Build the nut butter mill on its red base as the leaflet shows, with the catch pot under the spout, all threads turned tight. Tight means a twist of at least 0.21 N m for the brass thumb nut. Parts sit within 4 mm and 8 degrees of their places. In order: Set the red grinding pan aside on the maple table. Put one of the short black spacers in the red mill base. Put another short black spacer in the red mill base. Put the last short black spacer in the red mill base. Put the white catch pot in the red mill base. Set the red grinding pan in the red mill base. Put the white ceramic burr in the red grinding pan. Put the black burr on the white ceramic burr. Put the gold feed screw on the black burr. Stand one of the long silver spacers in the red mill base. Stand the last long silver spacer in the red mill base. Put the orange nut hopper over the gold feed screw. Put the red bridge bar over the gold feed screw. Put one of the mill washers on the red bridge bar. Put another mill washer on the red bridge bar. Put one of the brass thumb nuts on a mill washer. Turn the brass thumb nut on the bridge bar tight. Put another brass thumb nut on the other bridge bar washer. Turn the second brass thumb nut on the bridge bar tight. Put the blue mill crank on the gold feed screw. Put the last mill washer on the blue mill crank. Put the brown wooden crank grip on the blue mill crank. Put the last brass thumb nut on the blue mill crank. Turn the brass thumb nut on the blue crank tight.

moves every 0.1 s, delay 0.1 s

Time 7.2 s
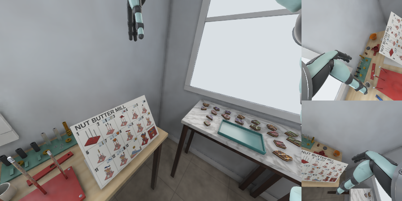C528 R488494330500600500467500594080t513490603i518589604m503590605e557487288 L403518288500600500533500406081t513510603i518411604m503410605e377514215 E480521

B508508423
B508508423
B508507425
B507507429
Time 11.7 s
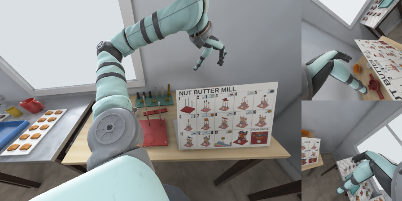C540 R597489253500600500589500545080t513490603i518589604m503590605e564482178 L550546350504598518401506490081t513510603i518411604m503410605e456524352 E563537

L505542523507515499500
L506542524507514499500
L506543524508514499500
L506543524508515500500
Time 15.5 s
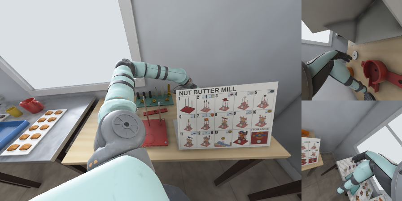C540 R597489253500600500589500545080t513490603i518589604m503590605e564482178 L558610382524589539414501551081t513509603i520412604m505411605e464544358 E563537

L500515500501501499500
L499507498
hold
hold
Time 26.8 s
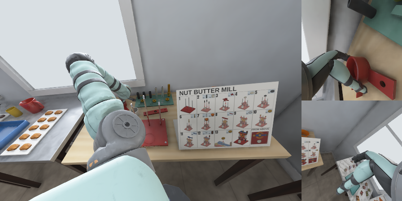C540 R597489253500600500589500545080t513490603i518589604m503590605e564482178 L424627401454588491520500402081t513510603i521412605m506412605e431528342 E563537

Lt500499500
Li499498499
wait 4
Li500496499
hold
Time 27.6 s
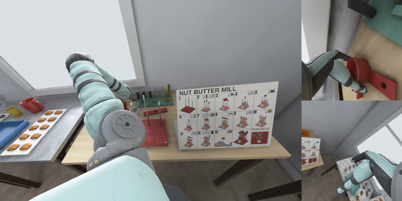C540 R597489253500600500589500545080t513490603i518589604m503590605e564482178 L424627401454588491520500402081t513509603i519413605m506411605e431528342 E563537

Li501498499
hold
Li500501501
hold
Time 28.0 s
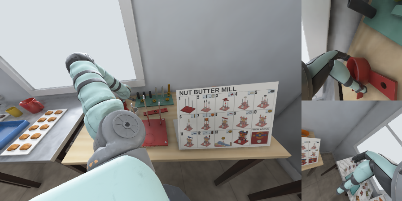C540 R597489253500600500589500545080t513490603i518589604m503590605e564482178 L424627401454588491520500402081t513509603i520411604m506411605e431528342 E563537

hold
hold
hold
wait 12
L500490499
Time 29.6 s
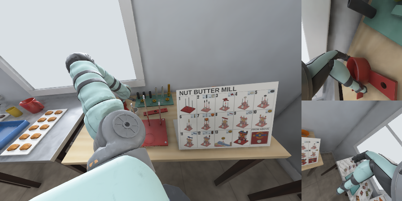C540 R597489253500600500589500545080t513490603i518589604m503590605e564482178 L424627401454588491520500402081t513509603i520413605m506411605e431528342 E563537

L500482499
L500474498
L499468498
L499466499
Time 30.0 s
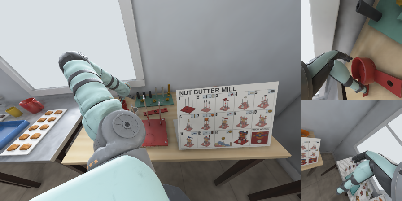C540 R597489253500600500589500545080t513490603i518589604m503590605e564482178 L425621401454588491520500402081t513509603i520413605m506411605e427525338 E563537

L500468499e487493484
L500475499
L500482499
L500490499
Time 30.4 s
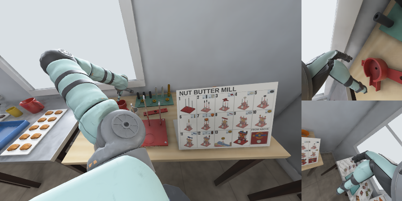C540 R597489253500600500589500545080t513490603i518589604m503590605e565483178 L425608401454588491520500402081t513509603i520413605m506411605e422522331 E563537

hold
hold
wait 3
L500498499
L502498500 B500500501
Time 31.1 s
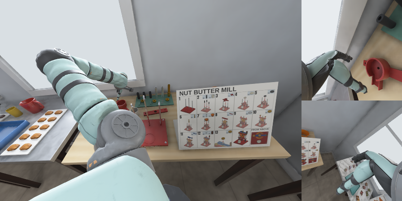C540 R597489253500600500589500545080t513490603i518589604m503590605e565483178 L425606401454588491520500402081t513509603i520413605m506411605e422521330 E563537

L504498500501501500500 B500500503
L506498500 B499501505
L508498500500501499500 B499501506
L509499501500501499500 B499501507
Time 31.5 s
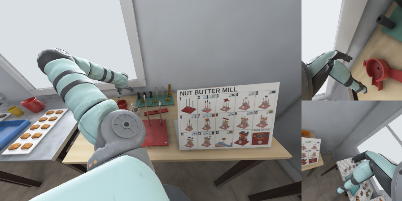C540 R597489253500600500589500545080t513490603i518589604m503590605e564483178 L427606402454588492519501402081t513509603i520413605m506411605e422521330 E563537

L511499502500502500500 B499501508
L513498502 B499501509
L515498502500502500500 B499501510
L516498502500503500500 B498502512
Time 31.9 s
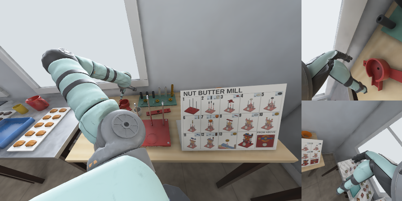C540 R597489253500600500589500545080t513490603i518589604m503590605e565483178 L433606403454588493516500401081t513509603i520413605m506411605e424522333 E563537

L518498502500503500500 B498502513
L519498502500503500500 B498502514
L521498502501503500500 B498502515
L523498503501503500500 B498502516
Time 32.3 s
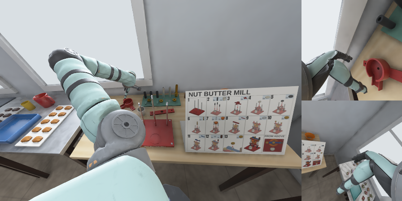C540 R597489253500600500589500545080t513490603i518589604m503590605e565482178 L440606404453588494512500401081t513509603i520413605m506411605e426523335 E563537

L524498502500503500500 B498502517
L526499502500504500500 B498502519
L527499502500504499500 B498503519
L528498502500504499500 B497503520
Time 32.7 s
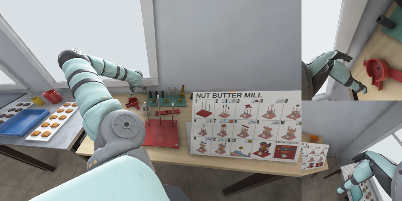C540 R597489253500600500589500545080t513490603i518589604m503590605e564483178 L450606406453588497507501400081t513509603i520413605m506411605e429524339 E563537

L529498501500504500500 B497503521
L530498501500504500500 B497502521
L531498500500504500500 B497503521
L532498499501505500500 B497503522
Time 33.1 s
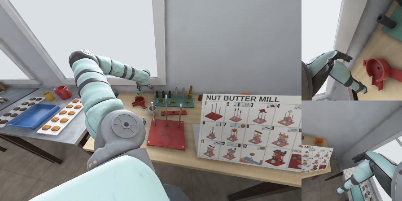C540 R597489253500600500589500545080t513490603i518589604m503590605e565482178 L463606407453588500501500400081t513509603i520413605m506411605e435527344 E563537

L533498499501505500500 B498503523
L533498499500505500500 B497503524
L534498499500505499500 B497503524
L534499497500505499500 B497503524
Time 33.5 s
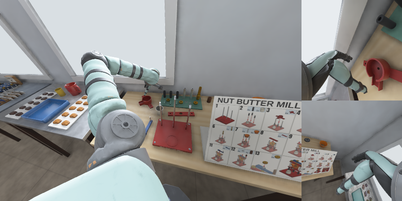C540 R597489253500600500589500545080t513490603i518589604m503590605e564482178 L478606407453588503494501400081t513509603i520413605m506411605e441530348 E563537

L535498496500505500500 B497503524
L535498496500505500500 B497503525
L535498496500505500500 B497503525
L534498495500505500500e523505508 B497503525
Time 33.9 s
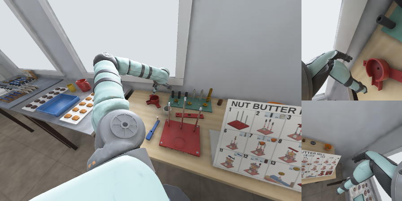C540 R597489253500600500589500545080t513490603i518589604m503590605e564482178 L494606406454588507487500401081t513509603i520413605m506411605e449534353 E563537

L534498494500505500500 B497504524
L535497493501505500500 B497504524
L534498493501505499500 B496503524
L533498492500505499500 B496503524
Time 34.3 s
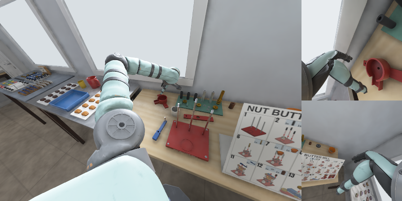C540 R597489253500600500589500545080t513490603i518589604m503590605e564482178 L509606405454588510479500402081t513509603i520413605m506411605e458536356 E563537

L532498491500505500500 B497503524
L532498491500505500500 B497503523
L532499491500504500500 B497503523
L531498491500504499500 B497503522
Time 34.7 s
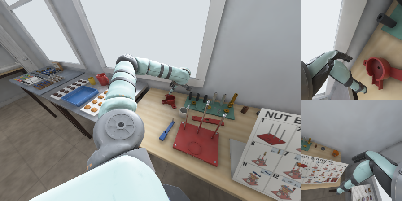C540 R597489253500600500589500545080t513490603i518589604m503590605e564482178 L524606402455588513472500404081t513509603i520413605m506411605e468538358 E563537

L529498491500504499500 B498503522
L527498490501505500500 B498503521
L527498490501504500500 B497502520
L526498489500504500500 B497502519
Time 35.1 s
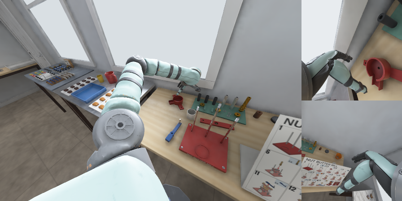C540 R597489253500600500589500545080t513490603i518589604m503590605e564482178 L537606398456588516466501406081t513509603i520413605m506411605e478541358 E563537

L524497489500504500500 B498502519
L523497490500504500500 B498502518
L522499491500503499500 B498502516
L520499491500503499500 B498503515
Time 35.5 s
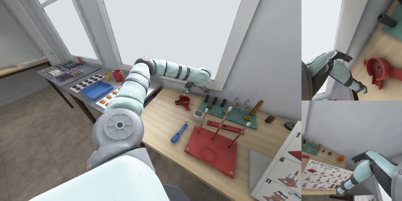C540 R597489253500600500589500545080t513490603i518589604m503590605e564482178 L548606394457588519461500408081t513509603i520413605m506411605e486543357 E563537

L519498491500503500500 B498502515
L517498491500503500500 B498502514
L515498491501503500500 B498502512
L514497492501502500500 B499501511
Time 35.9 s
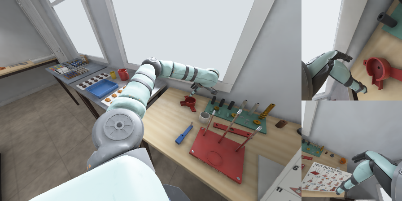C540 R596489253500600500589500545080t513490603i518589604m503590605e564482178 L556606391458589520457500410081t513509603i520413605m506411605e493544355 E563537

L513497493500502500500 B499501510
L511498493500502500500 B499501509
L509499494e510499496 B499501507
L507498495500501499500 B499501506
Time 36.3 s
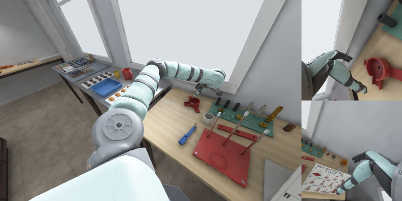C540 R597489253500600500589500545080t513490603i518589604m503590605e564482178 L562606388458588522454500411081t513509603i520413605m506411605e497545354 E563537

L505498495 B499501505
L503498496500501500500 B500500504
L502498498
L502498498
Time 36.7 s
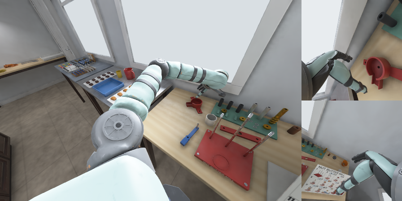C540 R597489253500600500589500545080t513490603i518589604m503590605e564482178 L565606387459589522453500412081t513509603i520413605m506411605e500545353 E563537

hold
hold
hold
hold
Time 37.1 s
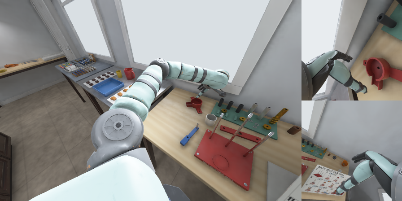C540 R597489253500600500589500545080t513490603i518589604m503590605e564482178 L566606386459588522453500412081t513509603i520413605m506411605e500545353 E563537

hold
E499500
E487499
E460498
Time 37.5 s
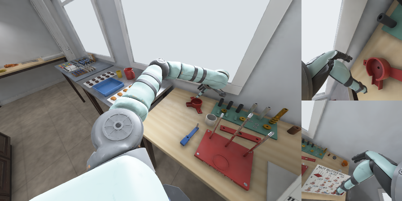C540 R597489253500600500589500546080t513490603i518589604m503590605e564482178 L565606387459589522453500412081t513509603i520413605m506411605e500545353 E563537

E427496
E396495
E377495
E373495
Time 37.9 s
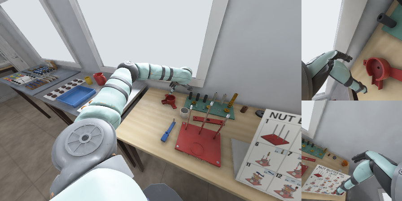C541 R584489283500600500570500572080t513490603i518589604m503590605e577482202 L512606400454589508483500401081t513509603i520413605m506411605e460545348 E544536

E385495
E412496
E448497
hold
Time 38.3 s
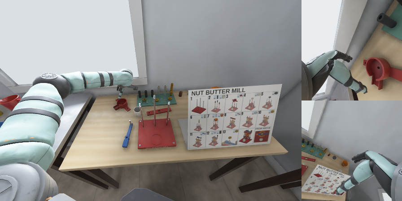C542 R550489317500600500530500595080t513490603i518589604m503590605e581482241 L433606388456589486530500405081t513509603i520413605m506411605e411545318 E517535

hold
hold
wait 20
R500499499
R497501500500499503500
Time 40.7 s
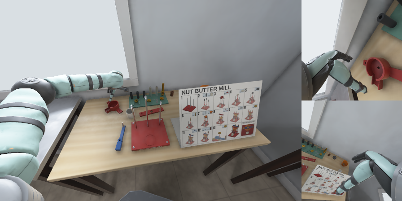C542 R546489320500600500525500597080t513490603i518589604m503590605e580482245 L425606385456589484535500406081t513509603i520413605m506411605e406545314 E514535

R491503502500498506500
R486506504499497510500e502504507
R480508504498495514500e503506508
R473508504498495519500e505509511
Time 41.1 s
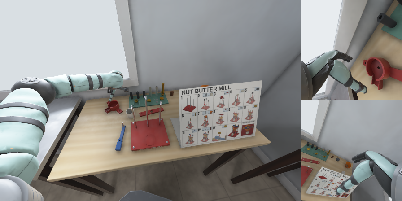C542 R541491321491600499522503598080t513490603i518589604m503590605e581483247 L425606385456589484535500406081t513509603i520413605m506411605e406545314 E514535

R467507504497495524500e507511514
R463504503495495530500e508512515
R459500501492496536500e509515516
R458493499489497541500e510518518
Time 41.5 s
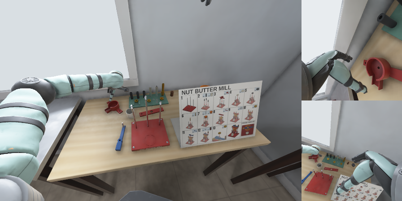C542 R524494323453588491510516598080t513490603i518589604m503590605e584489254 L425606385456589484535500406081t513509603i520413605m506411605e406545314 E514535

R459483498485499545500e511520518
R465473497480501550500e513522518
R474463499474503554500e514525518
R488455504467504557500e515528518
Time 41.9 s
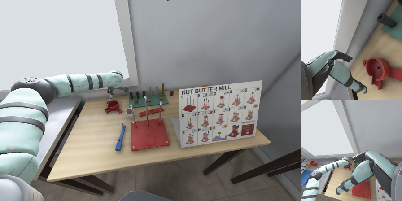C542 R507486323413543477493537593080t513490603i518589604m503590605e588495259 L425606385456589484535500406081t513509603i520413605m506411605e406545313 E514535

R504450512461505560500e515529518
R522451522455505561500e516531516
R539459533449503561500e515532514
R551472543445502561500e513532513
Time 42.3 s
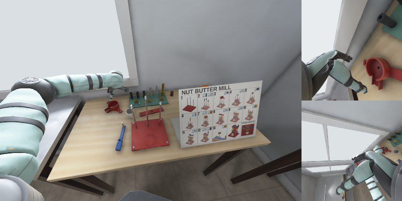C542 R507463329415449487454561565080t513490603i518589604m503590605e594506265 L425606385456589484535500406081t513509603i520413605m506411605e406545314 E514535

R555489550442502559500e510528511
R551508552440501556500
R539529550439499554500
R524549544437496552500
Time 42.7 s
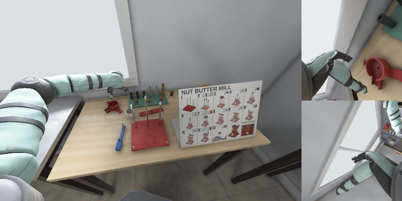C542 R531457352482418554409535521080t513490603i518589604m503590605e598516269 L425606385456589484535500406081t513509603i520413605m506411605e406545313 E514535

R508565536437493549500e494520515
R498575527437493547500e493520514
R498580518438496544500e495518512
R506581508439501539500e497517509
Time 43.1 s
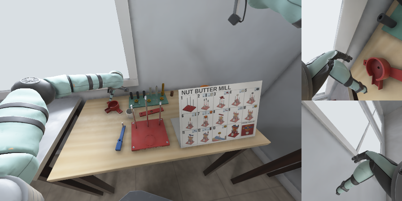C542 R537492371510510599407465513080t513490603i518589604m503590605e597527275 L425606385456589484535500406081t513509603i520413605m506411605e406545313 E514535

R513576498442505533500e501515504
R515569489445508529500e501511503
R514560482449509525500e502509501
R511549477455508520500e502509501
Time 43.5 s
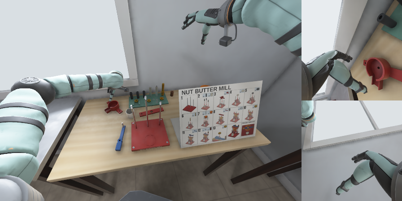C542 R542527369492582556434454559080t513490603i518589604m503590605e598532276 L425606385456589484535500406081t513509603i520413605m506411605e406545313 E514535

R508538475460507516500e501509501
R506529476466506514500e501507501
R505520479472505511500e500506501
R504514481477504508500e499504502
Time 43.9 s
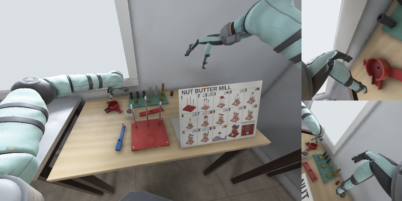C542 R544543359475596511448477582080t513490603i518589604m503590605e600535276 L425606384456589484535500406081t513509603i520413605m506411605e406545313 E514535

R503510485482502506500e498504502
R502506489488501504500e498504502
R501502494494501502500
hold
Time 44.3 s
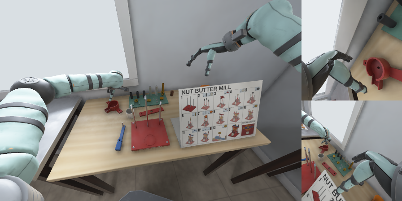C542 R545548352465593486453496588080t513490603i518589604m503590605e600536276 L425606384456589484535500406081t513509603i520413605m506411605e406544313 E514535

hold
R500499498
hold
R501498498
hold
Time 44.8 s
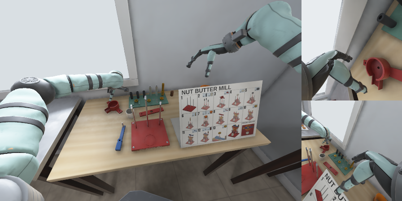C542 R545548351464592484454497589080t513490603i518589604m503590605e600536276 L425606384456589484535500406081t513509603i520413605m506411605e406545313 E514535

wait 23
Li499498499m499511500
Lt500501500i496498499m498534490
Li494498499m499547471
Lm500538460
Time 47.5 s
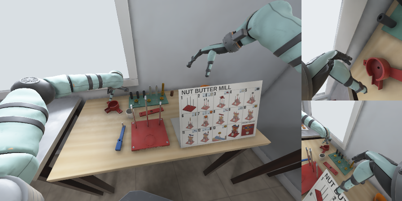C542 R545548351464592485454497589080t513490603i518589604m503590605e600536276 L425606384456589484535500406073t513510603i517414605m504435601e406545313 E514535

Lm501519468
Lm501505484
Lm500501494
Lm500500498
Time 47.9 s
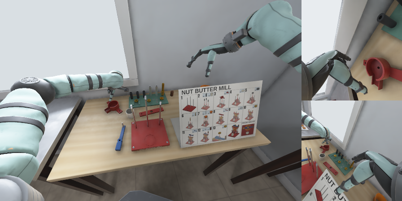C542 R545548351464592485454497589080t513490603i518589604m503590605e600536276 L425606384456589484535500406060t513510603i513411604m505463564e406545313 E514535

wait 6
L507498498500503500500t500493502i500502501
L514497496500506501500t500487501i499507501
L521495495500508501500t500484501i500511501
L528495494500510501500i500512500
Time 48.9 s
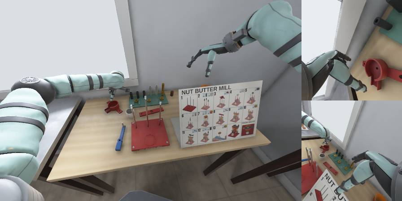C542 R545548351464592485454497589080t513490603i518589604m503590605e600536276 L429606384455588487529500404049t513502605i513417605m505463563e407544314 E514535

L533495493500513501500t500489500i500512500
L536495492500515501500t500487500i500512500
L537495493500515502500t500488500i500513500
L536495495500515502500t500496500i500510500
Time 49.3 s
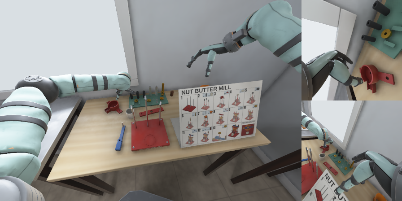C542 R545548351464592485454497589080t513490603i518589604m503590605e600536276 L443604382451587496509501400026t513487605i513432605m505463563e410544315 E514535

L533496500500515501500t500498500i500505500
L530497504500516501500t500498500i500503500
L526499509501516501500t500494499i500506499m500500499
L523500514501515501500t500499500i500501500e514503505
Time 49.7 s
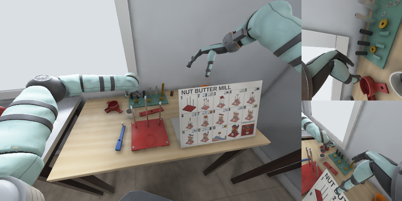C542 R545548351464592485454497589080t513490603i518589604m503590605e600536276 L456603382449586506489501401019t513483605i513439605m505463563e414545317 E514535

L519501521500515501500t500495499i500505499
L516503526500516501500t500501500i500498500
L512505530501515501500m500500501
L509504532501515501500i499498501
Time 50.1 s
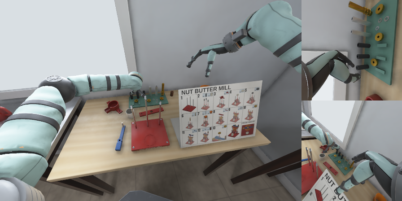C542 R545548351464592485454497589080t513490603i518589604m503590605e600536276 L465605394451585519463500407014t513479604i513442605m505464562e422548320 E514535

L507505528501513501500
L505506522501511501500
L503508513
L501509505501503500500
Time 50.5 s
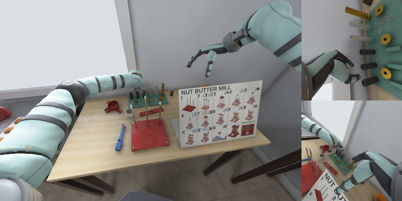C542 R545548351464592485454497589080t513490603i518589604m503590605e600536275 L469608406453584528447500415016t513481604i513440606m505464563e428553321 E514535

L500506500
L499502498500500500500
L499499498
hold
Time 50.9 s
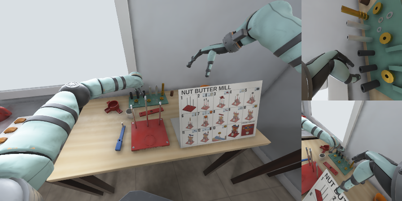C542 R545548351464592485454497589080t513490603i518589604m503590605e600536275 L469611406454584529446500416016t513481604i512440606m505464563e428554321 E514535

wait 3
L499498498
hold
L499499498
hold
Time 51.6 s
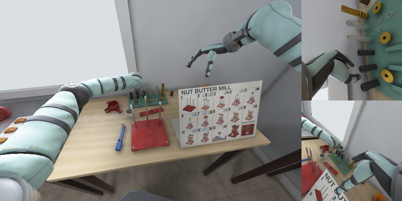C542 R545548351464592485454497589080t513490603i518589604m503590605e600536276 L469610406454584529446500416016t513481604i512440606m505464563e428554321 E514535

hold
L499507499
L499515500
L499517500
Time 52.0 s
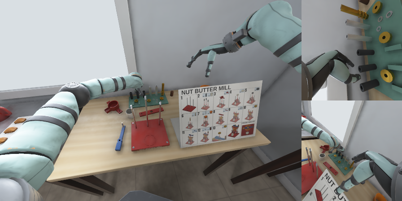C542 R545548351464592485454497589080t513490603i518589604m503590605e600536276 L468612407454584529446500416016t513481604i512440606m505464563e428555321 E514535

L499515499
L500508498
hold
hold
